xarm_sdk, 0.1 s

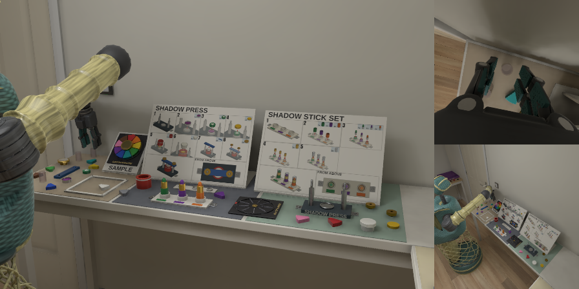R 660 468 69, 20 12 -97, 44 -90 -2, 47. Base. Camera -273 -1293 584, 67 69 -27, 71 -70 -1
arm.set_servo_cartesian([660.1, 468.0, 69.1, -178.9, -13.2, 26.0])
arm.set_gripper_position(353)
base.move(0.0, 0.0, 0.0)

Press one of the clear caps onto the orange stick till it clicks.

arm.set_servo_cartesian([666.6, 471.3, 49.9, -178.9, -13.2, 26.0])
base.move(-0.1, 0.0, 0.0)
